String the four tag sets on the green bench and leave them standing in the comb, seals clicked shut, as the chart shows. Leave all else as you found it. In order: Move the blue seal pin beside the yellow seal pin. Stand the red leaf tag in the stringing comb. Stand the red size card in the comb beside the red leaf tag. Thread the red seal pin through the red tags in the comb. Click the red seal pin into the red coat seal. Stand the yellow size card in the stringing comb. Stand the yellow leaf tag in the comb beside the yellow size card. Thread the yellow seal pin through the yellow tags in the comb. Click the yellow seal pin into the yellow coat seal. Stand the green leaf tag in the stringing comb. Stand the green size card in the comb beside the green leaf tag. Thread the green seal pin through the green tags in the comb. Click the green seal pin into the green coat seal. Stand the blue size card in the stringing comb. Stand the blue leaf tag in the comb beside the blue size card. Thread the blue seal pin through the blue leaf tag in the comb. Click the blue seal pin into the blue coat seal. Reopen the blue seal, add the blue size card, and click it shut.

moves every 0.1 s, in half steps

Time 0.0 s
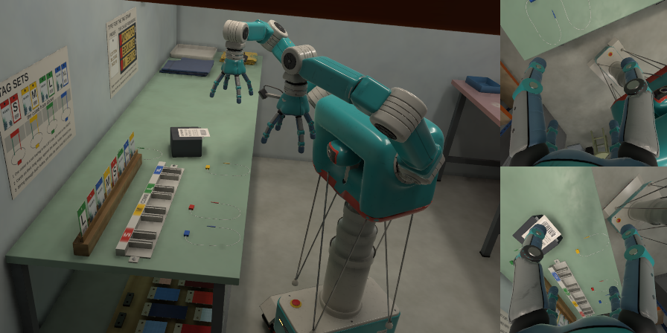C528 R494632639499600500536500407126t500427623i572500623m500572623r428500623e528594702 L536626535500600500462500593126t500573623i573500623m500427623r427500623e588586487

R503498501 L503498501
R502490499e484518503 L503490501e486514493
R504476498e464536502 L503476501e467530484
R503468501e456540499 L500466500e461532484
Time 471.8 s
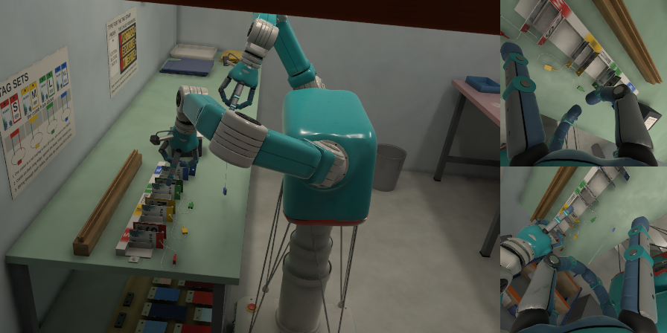C528 R496614554466592482594534496000t500494611i585500618m500506611r416500618e520560635 L461652532480596518402479505013t500513611i595500609m500486611r404500609e502594458

hold
hold
hold
hold
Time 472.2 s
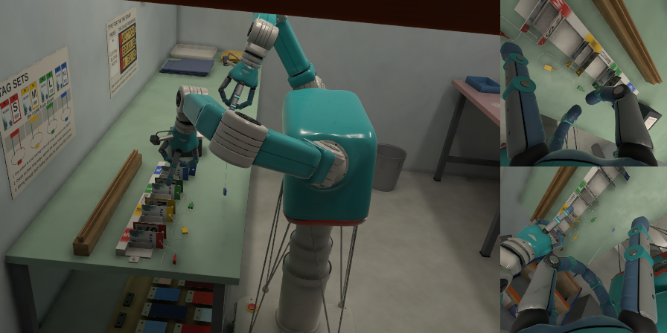C528 R496614554466592482594534496000t500494611i585500618m500506611r416500618e520560636 L461652532480596518402479505013t500513611i595500609m500486611r404500609e502594458

hold
hold
hold
hold
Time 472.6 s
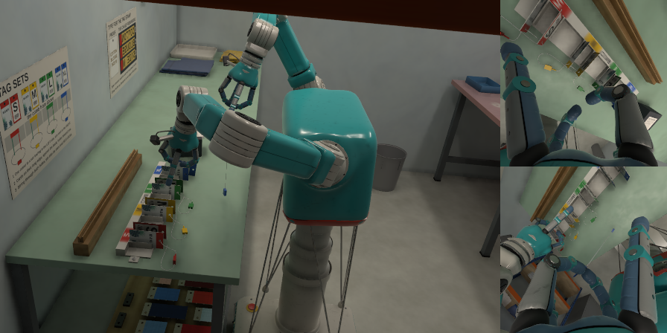C528 R496614554466592482594534496000t500494611i585500618m500506611r416500618e520560636 L461652532480596518402479505013t500513611i595500609m500486611r404500609e502594458

hold
hold
hold
hold
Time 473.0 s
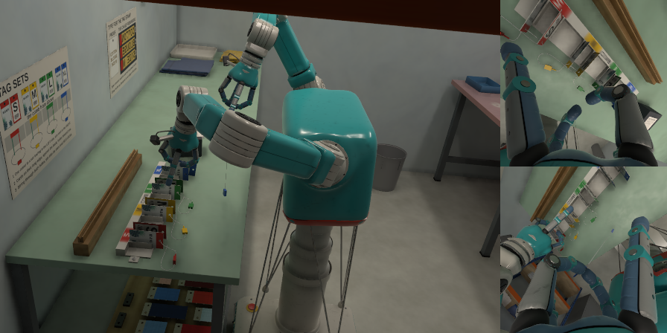C528 R496614554466592482594534496000t500494611i585500618m500506611r416500618e520560636 L461652532480596518402479505013t500513611i595500609m500486611r404500609e502594458

hold
hold
hold
hold
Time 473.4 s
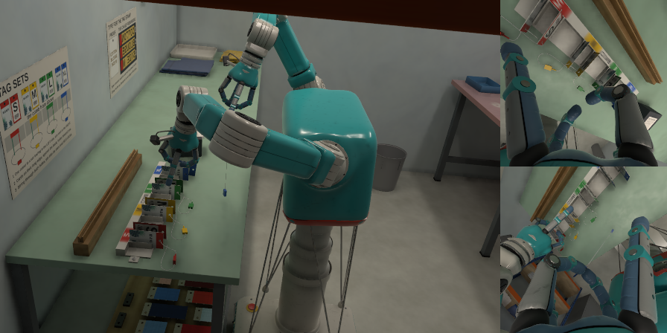C528 R496614554466592482594534496000t500494611i585500618m500506611r416500618e520560636 L461652532480596518402479505013t500513611i595500609m500486611r404500609e502594458

hold
hold
hold
hold
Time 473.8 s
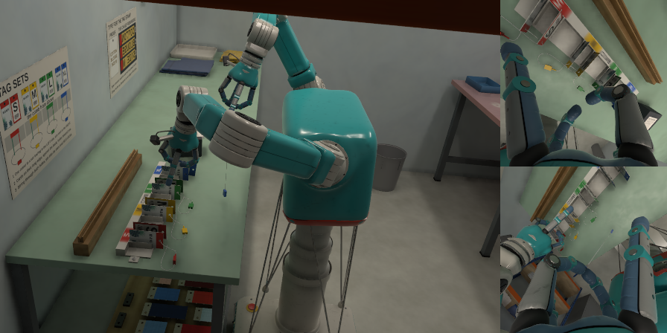C528 R496614554466592482594534496000t500494611i585500618m500506611r416500618e520560636 L461652532480596518402479505013t500513611i595500609m500486611r404500609e502594458

hold
hold
R499518509
R497542519
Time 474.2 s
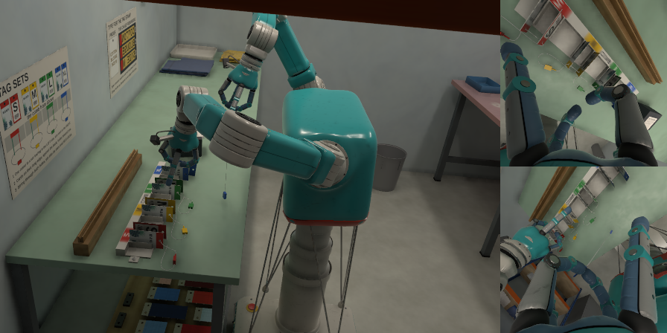C528 R496616555466592483594534496000t500494611i585500618m500506611r416500618e519560636 L461652532480596518402479505013t500513611i595500609m500486611r404500609e502594458

R491554534e491506525
R483554548
R476540560502498499500
R470524569
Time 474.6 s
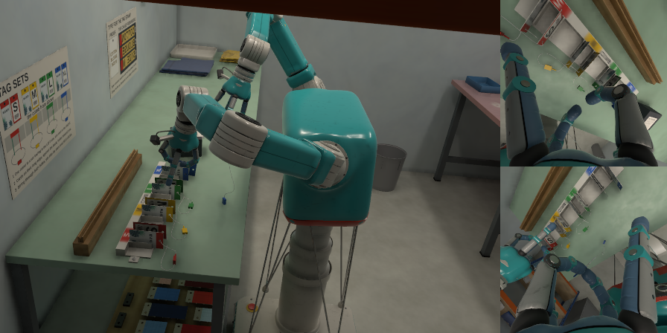C528 R491628567466593483594533497000t500494611i585500618m500506611r416500618e516562644 L461652532480596518402479505013t500513611i595500609m500486611r404500609e502594458

R468516572502500499500
R468514572502500499500
R468512572
R468512572502500499500
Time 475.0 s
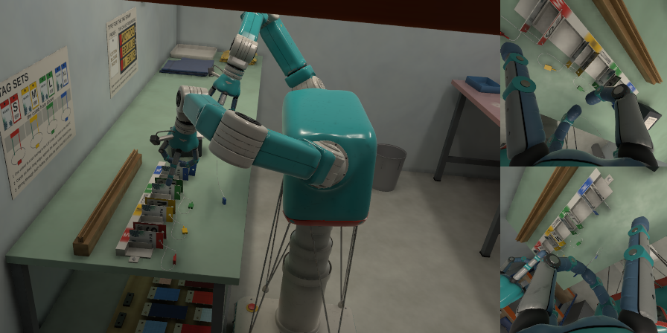C528 R483631583467593483594533497000t500494611i585500618m500506611r416500618e514567659 L461652532480596518402479505013t500513611i595500609m500486611r404500609e502594458

R472512566504500498500
R474512557e504516546
R476510551502500499500e505516542
R478510551e504518540
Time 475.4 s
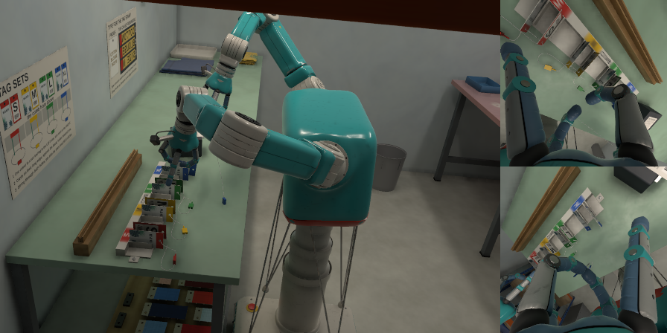C528 R478634594468593485595532498000t500494611i585500618m500506611r416500618e515571671 L461652532480596518402479505013t500513611i595500609m500486611r404500609e502594458

R476510551502500499500e504518540
R475510550e505520537
R475510550501500497500e504520535
R477510549
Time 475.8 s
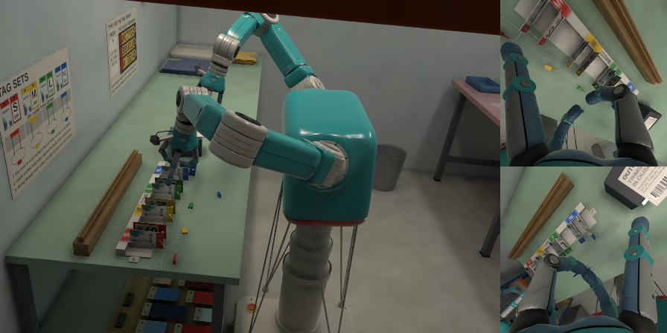C528 R471637607469594485595531498000t500494611i585500618m500506611r416500618e516575679 L461652532480596518402479505013t500513611i595500609m500486611r404500609e502594458

R481506538502500499500
R489508526
R501530513505498496500
R510560504509496492500
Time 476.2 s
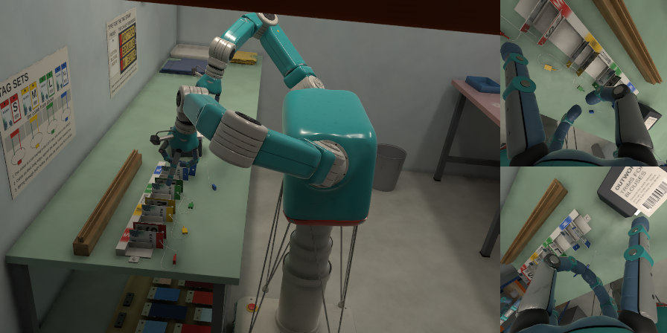C528 R469641612471595487596529499000t500494611i585500618m500506611r416500618e515578683 L461652532480596518402479505013t500513611i595500609m500486611r404500609e502594458

R514588498513494490500
R516610496515492489500e452524468
R504620494511494491500e444532461
R489620489508496492500e438544457
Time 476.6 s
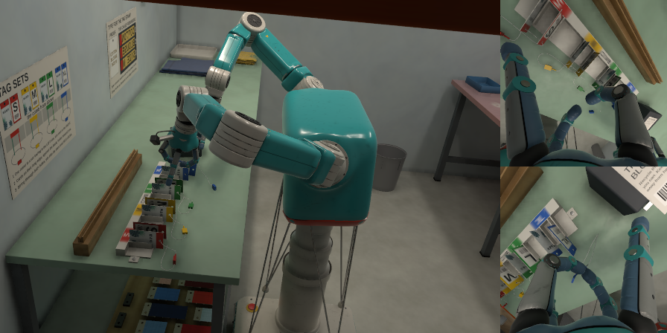C528 R471668611479598496598521507000t500494611i585500618m500506611r416500618e505584676 L461652532480596518402479505013t500513611i595500609m500486611r404500609e502594458

R481616486507496495500e438554457
R483606485507498495500e444556454
R488576488e461542464
R493544490502498499500
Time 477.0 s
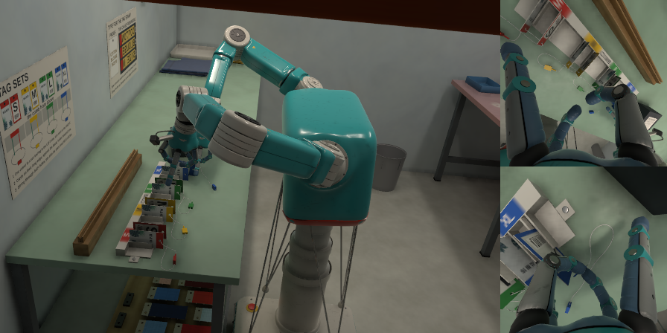C528 R467688608483599499598517509000t500494611i585500618m500506611r416500618e493595667 L461652532480596518402479505013t500513611i595500609m500486611r404500609e502594458

R498518494
hold
hold
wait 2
Rt500507494m500493496
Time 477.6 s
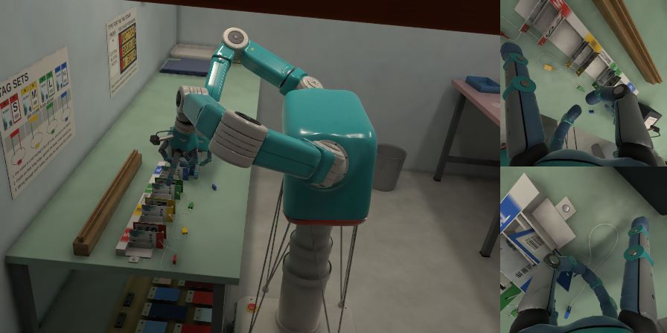C528 R467690608483599499598517510000t500494611i585500618m500506611r416500618e492597665 L461652532480596518402479505013t500513611i595500609m500486611r404500609e502594458

R497498499
R495500498m500492495
R495502498
R495502498
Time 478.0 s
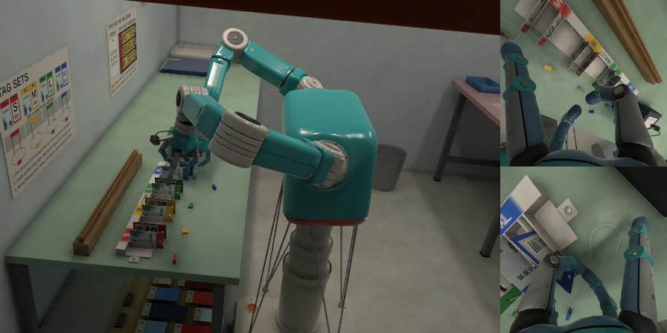C528 R466690607483599499598517510000t500494611i585500618m500506611r416500618e492597665 L461652532480596518402479505013t500513611i595500609m500486611r404500609e502594458

R497500497
R500498494
R502498490
R502496490
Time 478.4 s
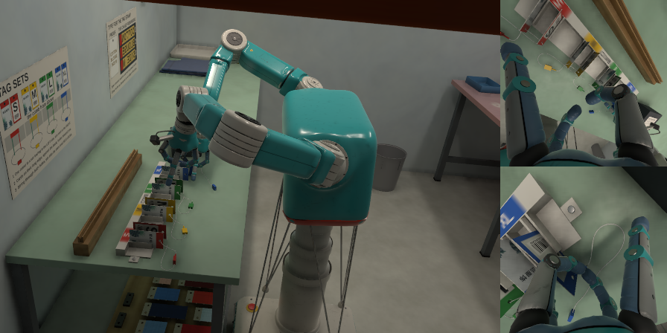C528 R465691606483599499598517510000t500494611i585500618m500506611r416500618e491598664 L461652532480596518402479505013t500513611i595500609m500486611r404500609e502594458

R502496490
R502496490
R503498492
R502498495500502500500
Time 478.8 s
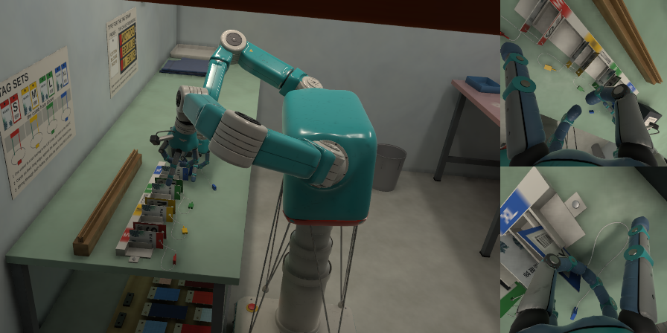C528 R465691604483599499598517510000t500494611i585500618m500506611r416500618e490598662 L461652532480596518402479505013t500513611i595500609m500486611r404500609e502594458

R502496495498510501500
R504496494496520500500
R503498492496518500500
R503498492498514501500
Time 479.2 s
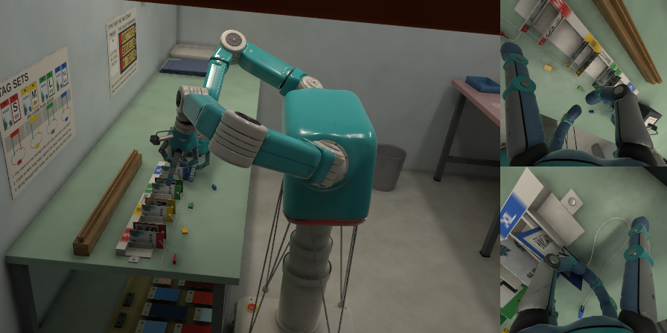C528 R466691602483599499599517499000t500494611i585500618m500506611r416500618e490598661 L461652532480596518402479505013t500513611i595500609m500486611r404500609e502594458

R502498495
hold
hold
R499492498495500489500 L505506526503502507500
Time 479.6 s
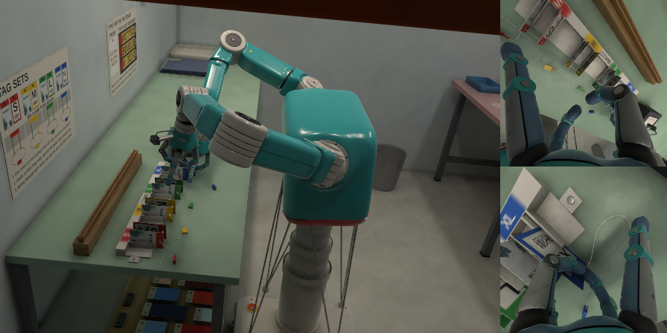C528 R466691602483599499598517496000t500494611i585500618m500506611r416500618e490598660 L461652532480596518402479505013t500513611i595500609m500486611r404500609e502594458

R496488500491500478500 L507516558505502517500
R492486501488500471500 L510524585508504525500
R492484501485500465500m500493496 L512528599511506532500e460494565
R491484499484500461500 L512532606512506534500
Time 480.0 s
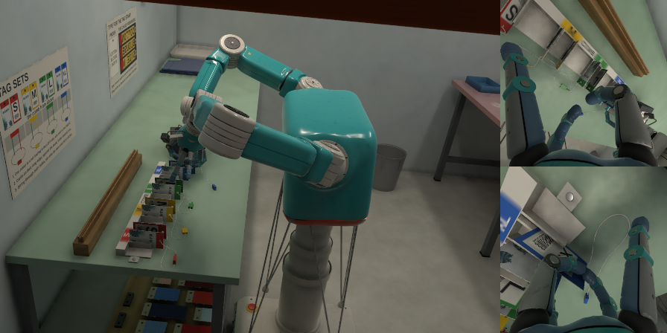C528 R464688602504599491600495495000t500494611i585500618m500506611r416500618e489604666 L462657549464590524408461506013t500513611i595500609m500486611r404500609e495593467

R489484500484502461500 L513532607512506534500
R487486501484504461500 L513532607512504534500
R489486500484504461500 L512532606512504534500e452530607
R490486502484504461500 L513532607512506534500e459538613
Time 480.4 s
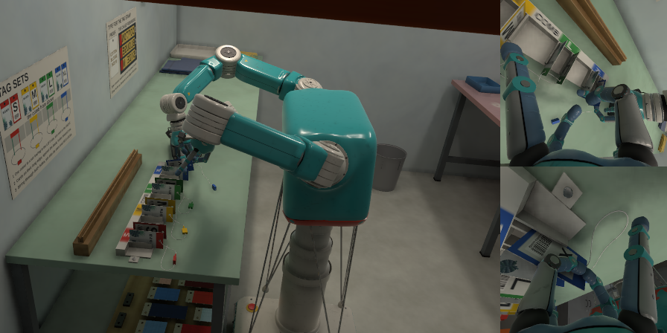C528 R462685601533592478594465495000t500494611i585500618m500506612r416500618e487614668 L463665574444576533421439506013t500513611i595500609m500486611r404500609e484598490

R492488501486506461500 L511530604513506531500e469546613
R491488499486508461500 L509522583511504526500
R491488499486508462500t500505496m500492494 L507516558509502520500
R494490500489506470500t500503498m500490492 L504506531505502511500
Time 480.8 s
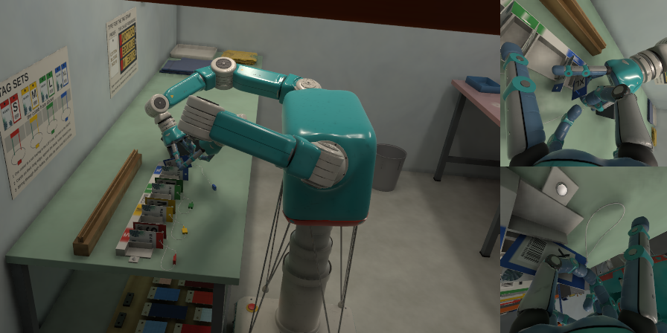C528 R460682602557575466579439497000t500497609i585500618m500505611r416500618e484624664 L465670592431560540435424503013t500513611i595500609m500486611r404500609e479607510

R497492499493504479500t500503499
R499494498498502490500
Rt500504498m500493495
Rm500492494
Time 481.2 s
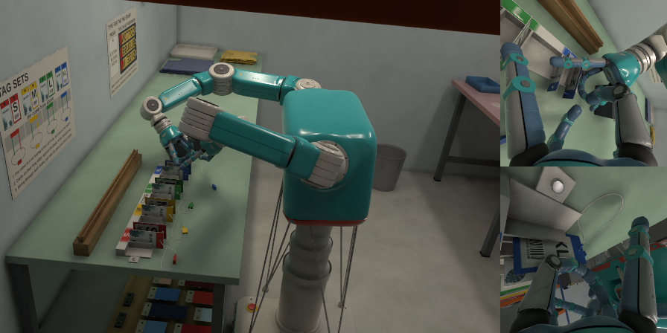C528 R460681601563568463572431497000t500496610i585500618m500505611r416500618e484628662 L465670594431559541436423503013t500513611i595500609m500486611r404500609e479607511

hold
hold
Rt500501500i499500501m500497498r501500500
Rt500500499i502500499m500498498r498500498
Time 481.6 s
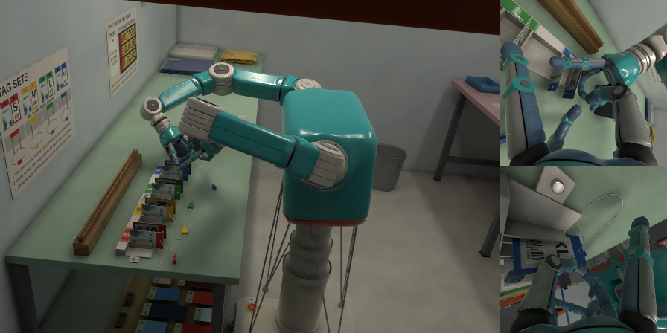C528 R460681601563568463573431497000t500496610i585500618m500505611r416500618e483628662 L465670593431559541436423503013t500513611i595500609m500486611r404500609e479607511

Rt500500499i504500497r495500497
Rt500500499r493500495
Ri504500497r493500495
Rt500501500i504500497r494500496
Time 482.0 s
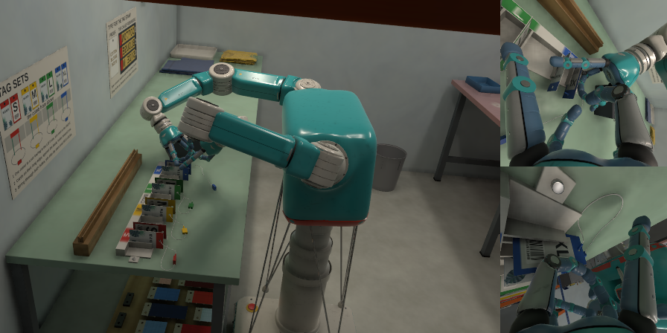C528 R460681601563568463573431497000t500495610i586500617m500505611r415500617e483628662 L465670593431559541436423503013t500513611i595500609m500486611r404500609e479607511

hold
Ri504500497
hold
hold
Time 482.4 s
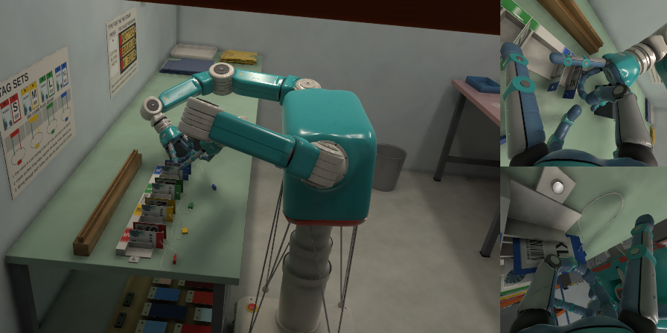C528 R460681601563568463573431497000t500495610i588500615m500505611r411500615e483628662 L465670593431559541436423503013t500513611i595500609m500486611r404500609e479607511

Rr499500499
hold
hold
hold
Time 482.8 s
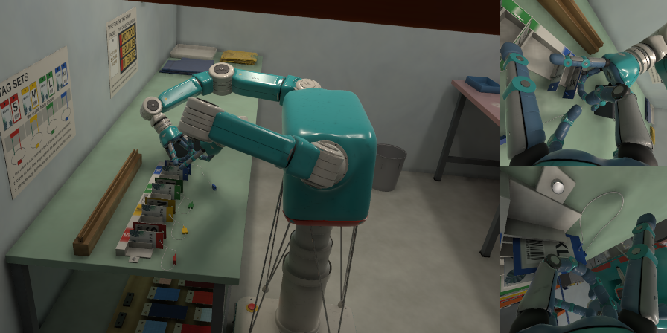C528 R460681601563568463573431497000t500495610i589500614m500505611r412500615e483628662 L465670593431559541436423503013t500513611i595500609m500486611r404500609e479607511

hold
hold
hold
hold
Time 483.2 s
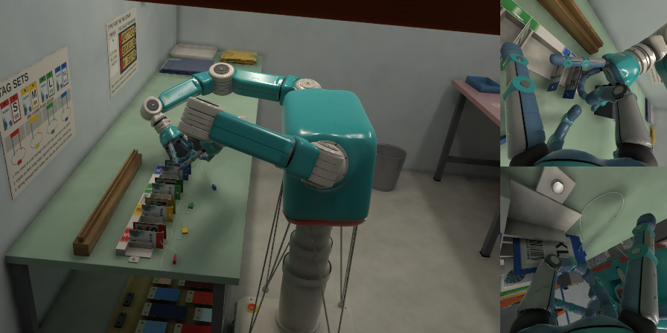C528 R460681601563568463573431497000t500495610i589500614m500505611r412500616e483628662 L465670593431559541436423503013t500513611i595500609m500486611r404500609e479607511

hold
hold
hold
hold
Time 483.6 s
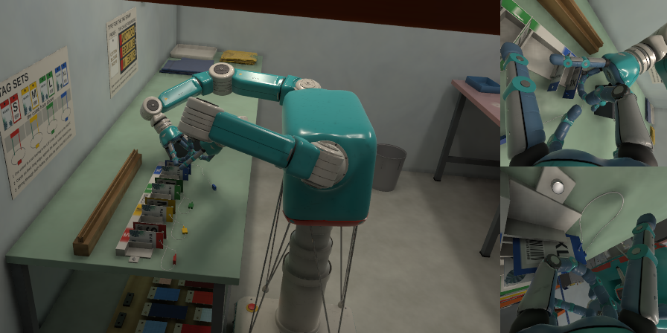C528 R460681601563568463573431497000t500495610i589500614m500505611r412500616e483628662 L465670593431559541436423503013t500513611i595500609m500486611r404500609e479607511

hold
hold
hold
hold
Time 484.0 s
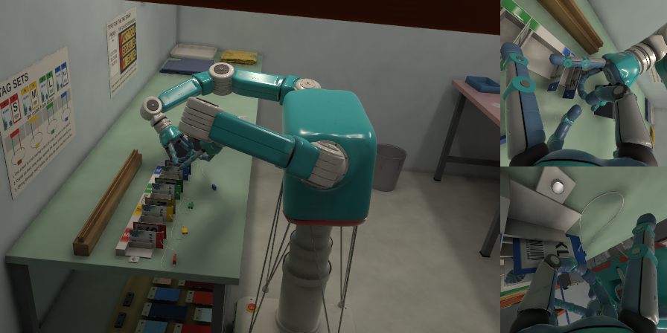C528 R460681601563568463573431497000t500495610i589500614m500505611r412500616e483628662 L465670593431559541436423503013t500513611i595500609m500486611r404500609e479607511

hold
R500492504 L498506505495498489500i501500499m500501500
R495486509m500498498r496500497 L496514510488494477500
R488476512t500498500i503500498m500500499 L493520514483492466500
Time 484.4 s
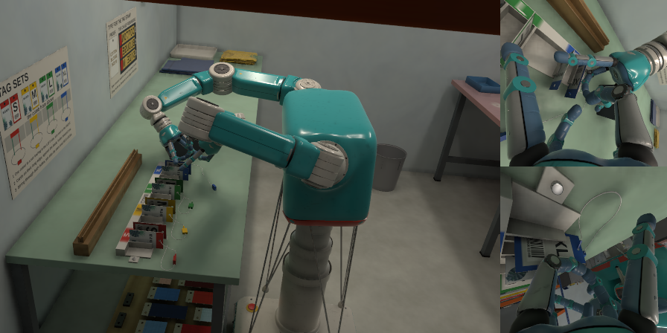C528 R459681602563568463573431497000t500495610i589500614m500505611r412500616e484627662 L464672594434564538431427504013t500513611i595500610m500487611r404500609e479607512

R478468516t500494501i503500497m500505500 L492526517480490458500i502500498
R461454516t500491501i503500497m500508500r497500497 L491528519479490457500
R451442517t500493501i505500495r497500497 L491528519479490457500
R455446512i505500496r494500495 L495526513481490460500
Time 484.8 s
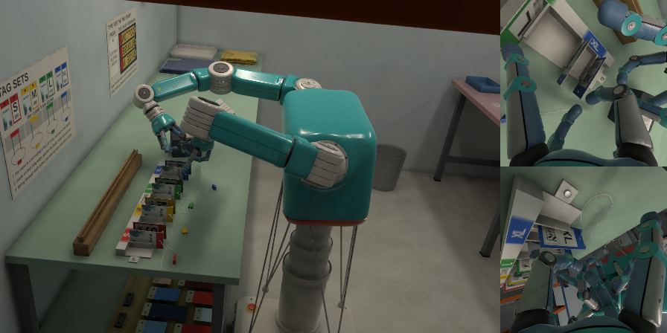C528 R451671606563568463573431497011t500487611i592500611m500512611r410500613e482625656 L462679598458589521410456507012t500513611i595500610m500487611r404500609e479610519

R468462507t500499500r493500494 L496524506485492465500
R484478504 L494520502488494472500
Rt500501500m500499500r497500498 L495516498491496478500
Rm500499500 L497510499494496485500
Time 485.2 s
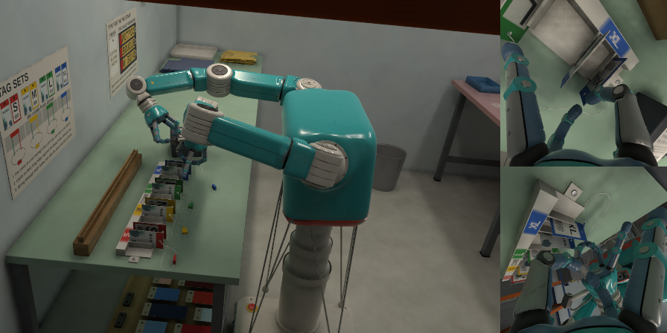C528 R446666607563568463573431497013t500486611i596500608m500514611r404500608e482625649 L461685598479597510403478506012t500513611i595500610m500487611r404500609e479616523

L499506498496498491500
hold
L500498500
hold
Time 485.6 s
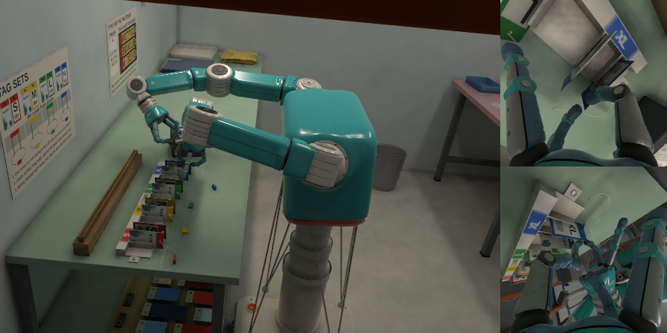C528 R446666607563568463573431497012t500487611i596500608m500513611r404500608e482625649 L461686598483598508402483505012t500513611i595500610m500487611r404500609e479618524

hold
hold
hold
hold
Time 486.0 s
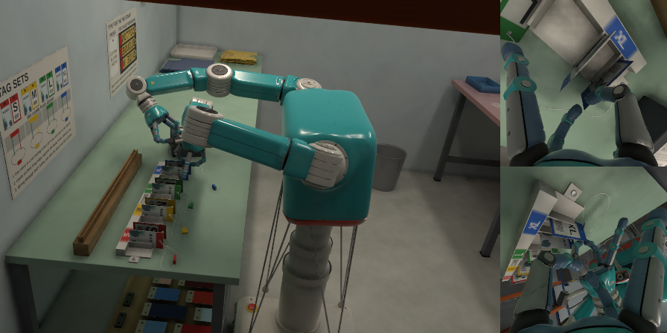C528 R446666607563568463573431497012t500487611i596500608m500513611r404500608e482625649 L461686598483598508402483505012t500513611i595500610m500487611r404500609e479618524

hold
hold
hold
hold
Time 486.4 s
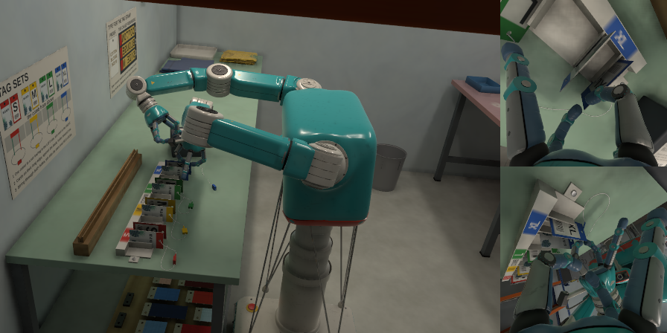C528 R446666607563568463573431497012t500487611i596500608m500513611r404500608e482625649 L461686598483598508402482505012t500513611i595500610m500487611r404500609e479617524

hold
hold
hold
hold
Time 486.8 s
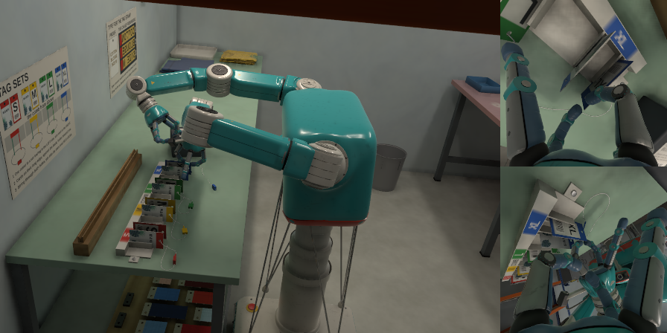C528 R446666607563568463573431497012t500487611i596500608m500513611r404500608e482625649 L461686598483598508402482505012t500513611i595500610m500487611r404500609e479617524

hold
hold
hold
hold
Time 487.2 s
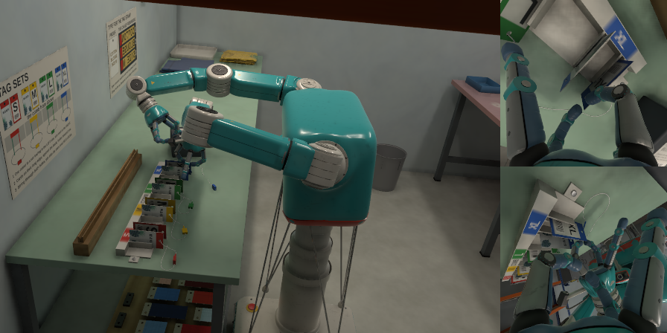C528 R446666607563568463573431497012t500487611i596500608m500513611r404500608e482625649 L461686598483598508402482505012t500513611i595500610m500487611r404500609e479617524

hold
hold
hold
hold
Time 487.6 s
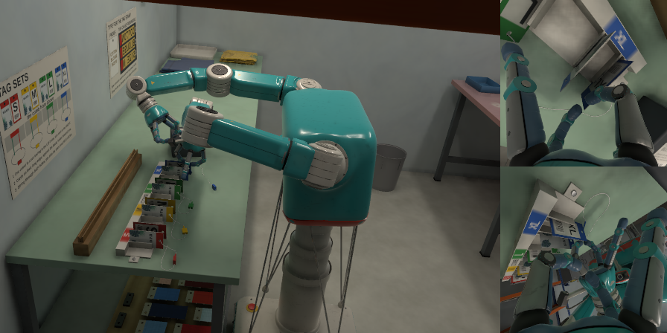C528 R446666607563568463573431497012t500487611i596500608m500513611r404500608e482625649 L461686598483598508402482505012t500513611i595500610m500487611r404500609e479617524

hold
hold
hold
hold
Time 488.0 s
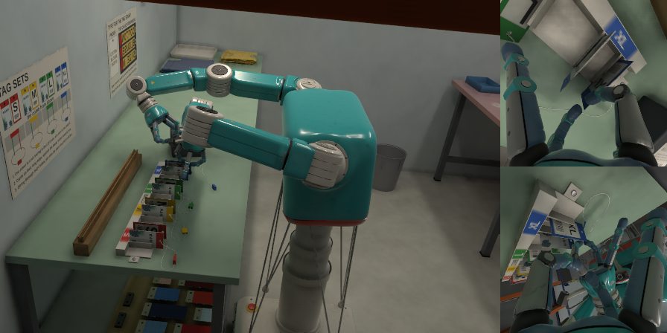C528 R446666607563568463573431497012t500487611i596500608m500513611r404500608e482625649 L461686598483598508402482505012t500513611i595500610m500487611r404500609e479617524

hold
hold
hold
hold
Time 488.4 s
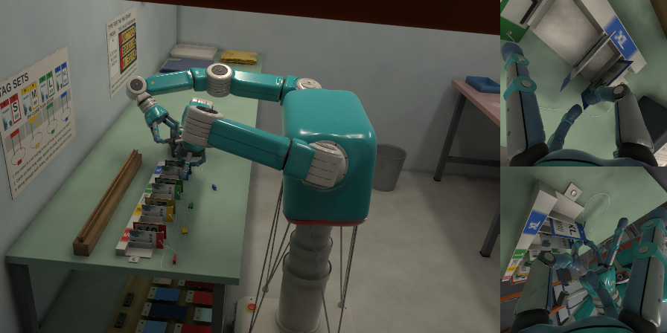C528 R446666607563568463573431497012t500487611i596500608m500513611r404500608e482625649 L461686598483598508402482505012t500513611i595500610m500487611r404500609e479617524

hold
hold
hold
hold
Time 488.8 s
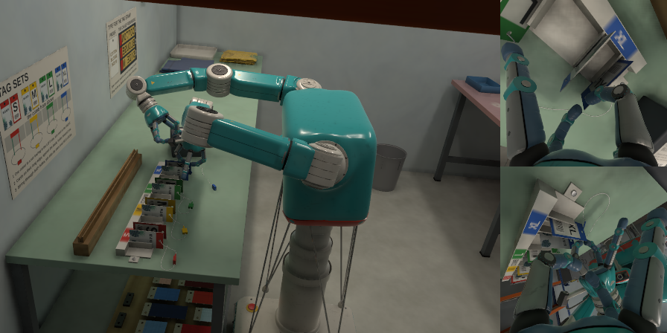C528 R446666607563568463573431497012t500487611i596500608m500513611r404500608e482625649 L461686598483598508402482505012t500513611i595500610m500487611r404500609e479617524

hold
hold
hold
hold
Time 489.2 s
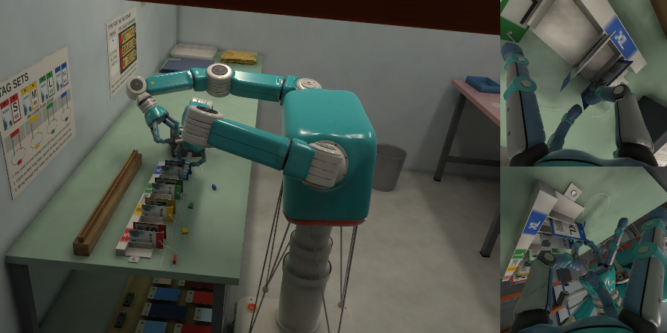C528 R446666607563568463573431497012t500487611i596500608m500513611r404500608e482625649 L461686598483598508402482505012t500513611i595500610m500487611r404500609e479617524

hold
hold
hold
hold
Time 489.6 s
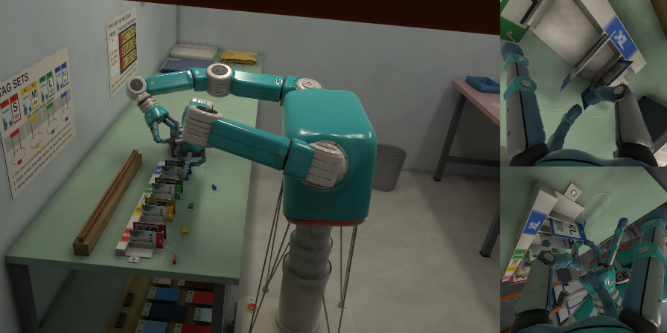C528 R446666607563568463573431497012t500487611i596500608m500513611r404500608e482625649 L461686598483598508402482505012t500513611i595500610m500487611r404500609e479617524

hold
hold
hold
hold
